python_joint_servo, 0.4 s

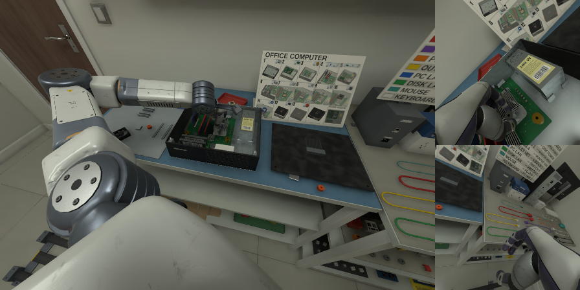R joints 121 78 -104 139 74 -78 63, 422 -268 186, 0 0 -100, 100 0 0, 37, tips 15 20 124, 24 73 125, 6 73 125, -10 40 66, -22 39 60. L joints 106 87 -114 126 51 -67 70, 466 405 63, -1 0 -100, -93 -37 1, 5, tips 15 -33 124, 15 -61 126, 7 -44 65, -10 -41 57, -21 -41 52. Torso joints 600. Base. Head 45 48. Camera 105 56 510, 47 48 -74, 71 -70 0
right.servo_j([2.114, 1.358, -1.817, 2.430, 1.293, -1.365, 1.103])
right.gripper.move(0.037)
right.move_thumb(0.015, 0.020, 0.124)
right.move_index(0.024, 0.073, 0.125)
right.move_middle(0.006, 0.073, 0.125)
right.move_ring(-0.010, 0.040, 0.066)
right.move_little(-0.022, 0.039, 0.060)
left.servo_j([1.846, 1.516, -1.998, 2.194, 0.894, -1.172, 1.226])
left.gripper.move(0.005)
left.move_thumb(0.015, -0.033, 0.124)
left.move_index(0.015, -0.061, 0.126)
left.move_middle(0.007, -0.044, 0.065)
left.move_ring(-0.010, -0.041, 0.057)
left.move_little(-0.021, -0.041, 0.052)
torso.move(0.600)
base.move(0.000, 0.000, 0.000)
head.move(0.789, 0.837)

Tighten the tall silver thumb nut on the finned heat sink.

right.servo_j([2.120, 1.356, -1.813, 2.426, 1.303, -1.370, 1.099])
right.move_ring(-0.010, 0.040, 0.065)
right.move_little(-0.021, 0.039, 0.059)
left.servo_j([1.824, 1.616, -1.944, 2.034, 1.426, -0.829, 0.137])
left.gripper.move(0.000)
left.move_thumb(0.016, -0.046, 0.120)
left.move_index(0.017, -0.047, 0.121)
left.move_middle(0.007, -0.044, 0.062)
left.move_little(-0.021, -0.041, 0.051)
torso.move(0.598)
head.move(0.787, 0.837)
